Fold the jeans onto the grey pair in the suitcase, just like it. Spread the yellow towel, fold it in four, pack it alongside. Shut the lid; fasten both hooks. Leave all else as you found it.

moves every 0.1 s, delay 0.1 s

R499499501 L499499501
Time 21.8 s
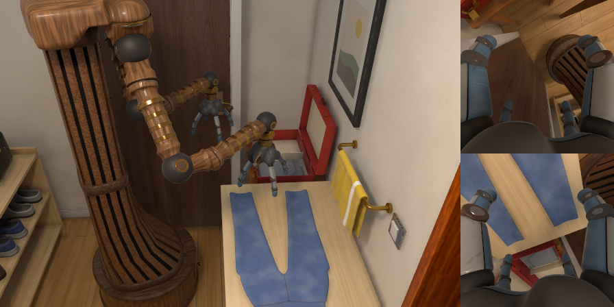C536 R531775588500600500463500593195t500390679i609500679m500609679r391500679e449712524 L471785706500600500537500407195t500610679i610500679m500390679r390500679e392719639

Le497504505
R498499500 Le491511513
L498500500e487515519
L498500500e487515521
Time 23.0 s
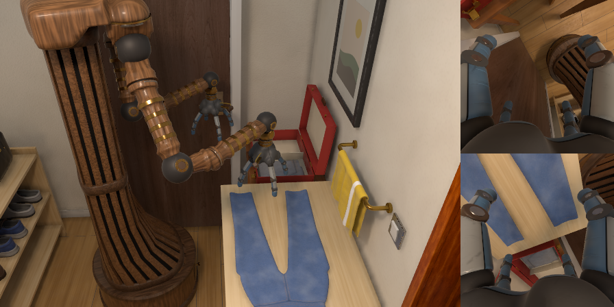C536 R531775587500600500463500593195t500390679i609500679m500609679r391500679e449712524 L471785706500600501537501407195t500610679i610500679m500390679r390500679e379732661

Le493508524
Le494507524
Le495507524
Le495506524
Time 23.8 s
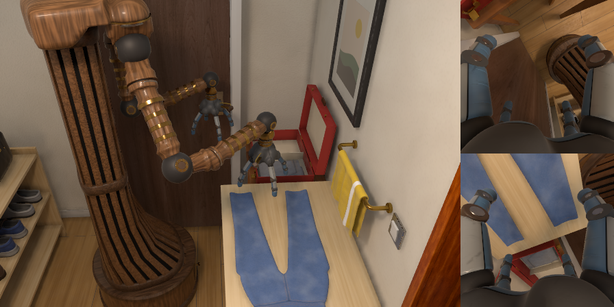C536 R531775587500600500463500593195t500390679i609500679m500609679r391500679e449712524 L471785706500600501537501407195t500610679i610500679m500390679r390500679e373738680

R498498498500502500500 L501498499499502500500
R497496493500505500500 L505497497499505500500
R497494487500509500500 L510495494500509500500
R496492483500512500500 L515493492500513499500
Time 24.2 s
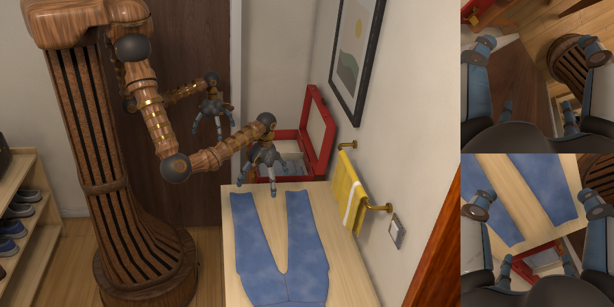C536 R531774585500600500468500595195t500390679i609500679m500609679r391500679e448712524 L473784705499600500532500405195t500610679i610500679m500390679r390500679e373739687

R495491480500514500500e490499493 L516493491499514499500
R495490479500515500500e493492486 L516494491499514500500
R495490479499515500500e496487481 L517493490499515500500
R495491479499514500500e497484480 L517492489498515500500
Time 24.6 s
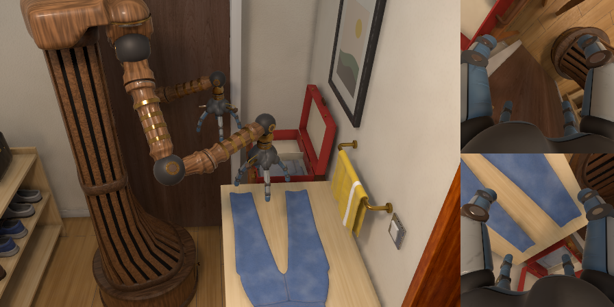C536 R529771576500600500490500600195t500390679i609500679m500609679r391500679e443711520 L481782701499600502511502401195t500610679i610500679m500390679r390500679e380738712

R495491479500514500500e497484481 L518491489498515499500
R495490477500515500500e496483481 L518491489498515499500
R494491478500515500500e497483481 L517492489499515499500
R495491479501514500500e497482481 L518492490499515499500
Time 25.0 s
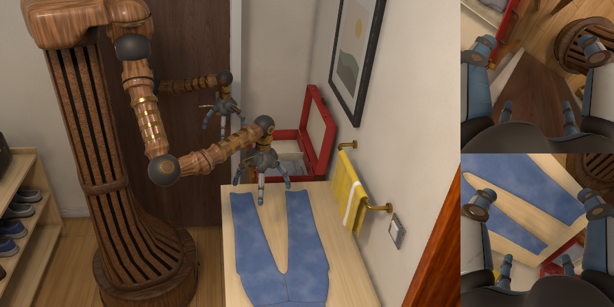C536 R528767566500600499513501599195t500390679i609500679m500609679r391500679e440704511 L489778696499600501487501401195t500610679i610500679m500390679r390500679e392733727

R495490480501514500500e497482483 L518492490499515500500
R495490479500514501500e497481483 L518492490499514500500
R495491479500514501500e495486487 L517492489499514499500
R495491479500515500500e493488489 L517492489499515499500
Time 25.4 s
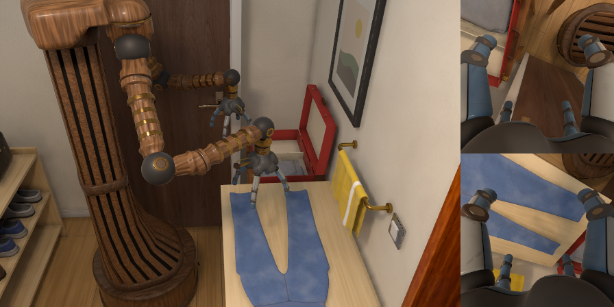C536 R526763557500600500535500594195t500390679i609500679m500609679r391500679e437696503 L498775691499600501465501406195t500610679i610500679m500390679r390500679e404727734

R494490479500515500500e494485487 L517492490499515499500
R495490479500514500500e494487488 L518492491499514499500
R500500505500499500500e503502502 L499501502500500500500
L499501501
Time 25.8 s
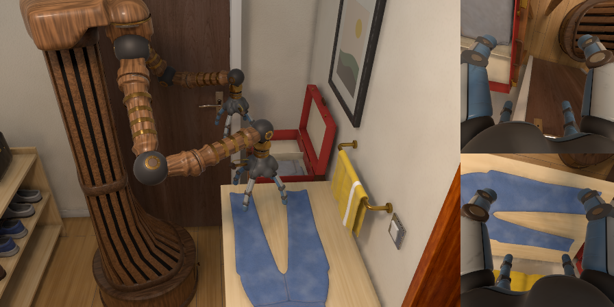C536 R525760547500600500553500585195t500390679i609500679m500609679r391500679e433691497 L502774687499600501453501412195t500610679i610500679m500390679r390500679e412723736

hold
hold
hold
R497496498500503500500
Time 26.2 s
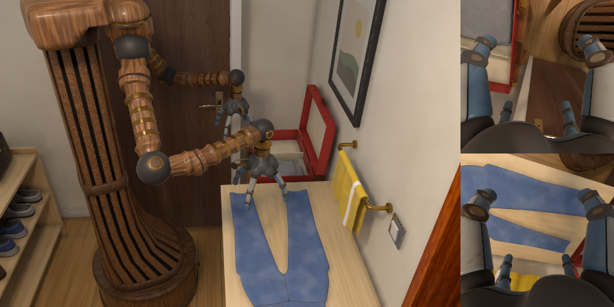C536 R525761551500600500548500588195t500390679i609500679m500609679r391500679e435692499 L502774687499600501453501412195t500610679i610500679m500390679r390500679e412723736

R496494493500506500500
R494493489500510500500e494492493
R494491486500513500500e495485488
R494490484500514500500e493487489
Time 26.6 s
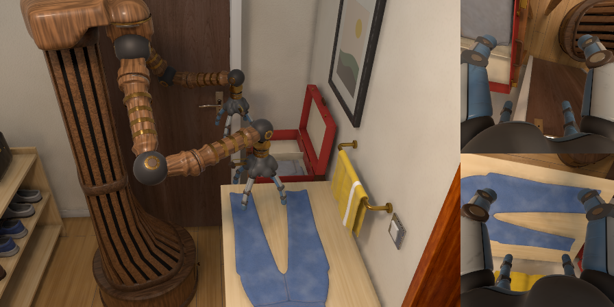C536 R524759547500600500558500582195t500390679i609500679m500609679r391500679e433691497 L502774687499600501453500412195t500610679i610500679m500390679r390500679e412723736

R493490484500514500500e493487490
R494490484499514500500e495484489
R494490484500514500500e495482488
R493490484500514500500e497471483
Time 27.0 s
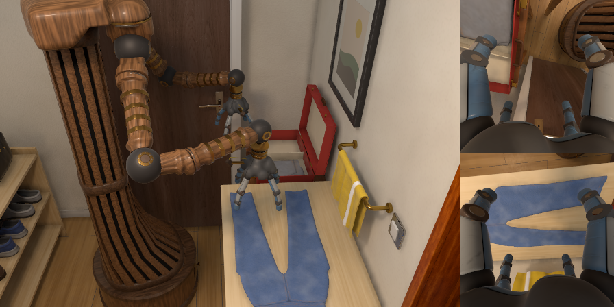C536 R522756539500600500574500567195t500390679i609500679m500609679r391500679e429685492 L502774687499600501453500412195t500610679i610500679m500390679r390500679e412723736

R493490484500514500500e501458479
R494489484500514500500e502453479
R494489484500514500500e503455483
R494490484500514500500e503457486
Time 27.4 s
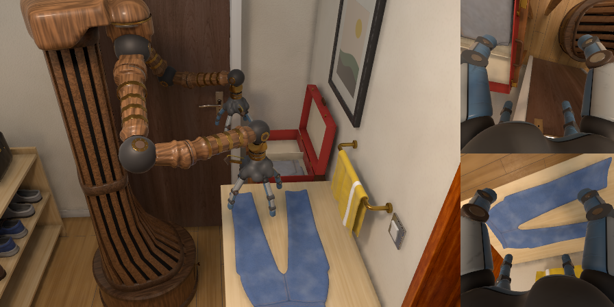C536 R519752532500600499587500548195t500390679i609500679m500609679r391500679e428668484 L502774687499600501453501412195t500610679i610500679m500390679r390500679e412723736

R494490485501514500500e502458488
R494490486501513500500e502463491
R494491487500511500500e502469494
R495494490500508500500e501477496
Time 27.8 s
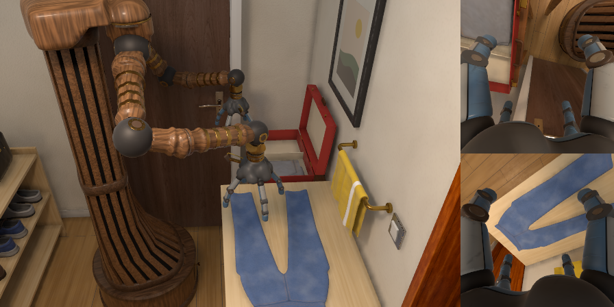C536 R517748525500600499596500529195t500390679i609500679m500609679r391500679e428650479 L502774687499600501453501412195t500610679i610500679m500390679r390500679e412723736

R497495494500505500500e502486498
R497497498500503500500e501494499
hold
hold
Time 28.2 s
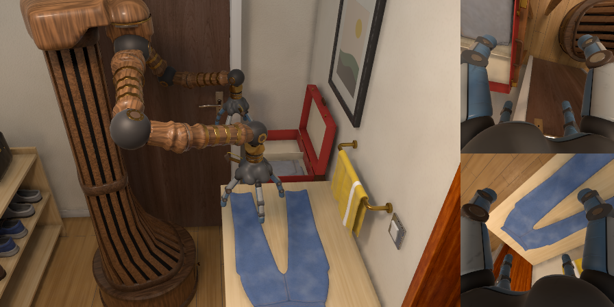C536 R516747522500600500598500522195t500390679i609500679m500609679r391500679e428642477 L502774687499600501453501412195t500610679i610500679m500390679r390500679e412723736

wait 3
R498498502
R498497502
R498498502
hold
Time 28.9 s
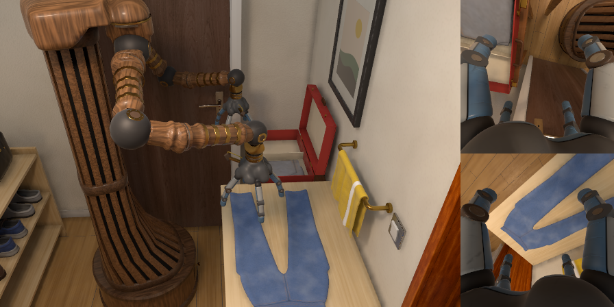C536 R516746523500600500598500522195t500390679i609500679m500609679r391500679e428642477 L502774687499600501453501412195t500610679i610500679m500390679r390500679e412723736

hold
hold
B501495492
B502486476
L499499498500500500500 B503476460
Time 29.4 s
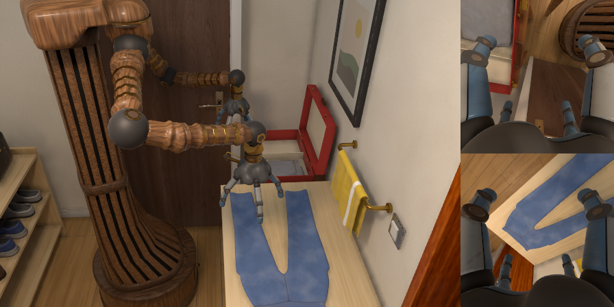C536 R515746520500600499598500520195t500390679i609500679m500609679r391500679e427642476 L504774685499600500451500413195t500610679i610500679m500390679r390500679e413723735

B504469447
B505464439
B505462437
B504464440
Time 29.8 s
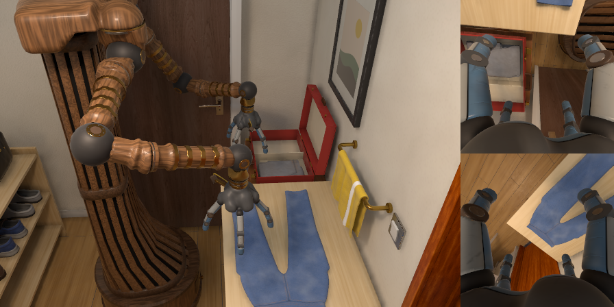C536 R500747483500600499600500503195t500390679i609500679m500609679r391500679e408642458 L517774647499600501437500422195t500610679i610500679m500390679r390500679e434723715

B504470449
R497495506 B503479462
B501489479
hold
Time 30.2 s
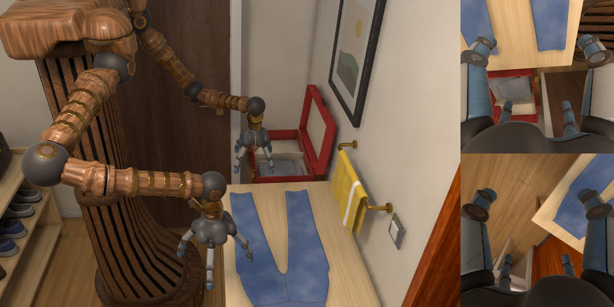C536 R483747455500600500599500489195t500390679i609500679m500609679r391500679e386642442 L522774616500600502427501431195t500610679i610500679m500390679r390500679e451723693

hold
hold
hold
hold
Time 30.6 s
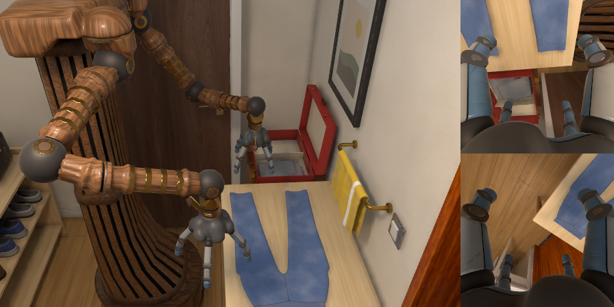C536 R482746457500600499599500489195t500390679i609500679m500609679r391500679e384642441 L522774617500600501427500432195t500610679i610500679m500390679r390500679e452723691

hold
hold
hold
hold
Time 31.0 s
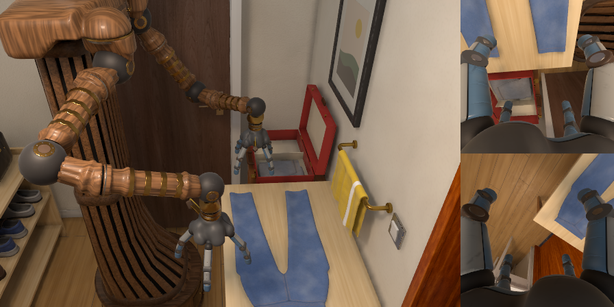C536 R482747455500600500599500489195t500390679i609500679m500609679r391500679e384642441 L522774615500600501427500432195t500610679i610500679m500390679r390500679e453723691

hold
hold
R499500501 L499499501 B500499500
R498499502 L499499502
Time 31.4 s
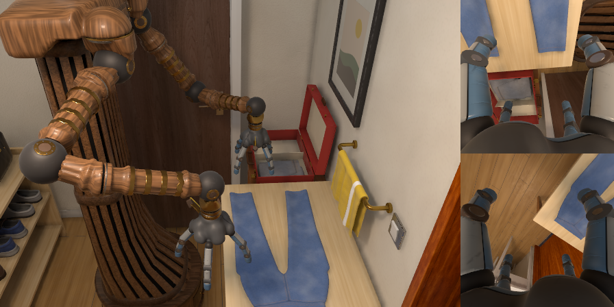C536 R482746456500600499599500489195t500390679i609500679m500609679r391500679e384642441 L522774616500600501427500432195t500610679i610500679m500390679r390500679e453723691

R498499503 L498499503 B500497500
R498499504 L498499504 B500496500
R498499505 L498500505 B500496500
R499499505 L498500505 B500496500
